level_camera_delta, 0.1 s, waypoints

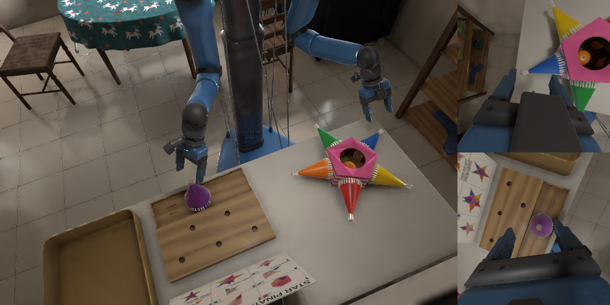R -216 866 482, -24 90 -37, -78 5 62, 80. L 474 906 721, 33 86 -38, -92 21 -33, 70. Base. Camera 1094, -8 84 54, 100 10 0

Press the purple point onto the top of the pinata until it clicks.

R483526497497498509500 L500500500500501500500 B500500500
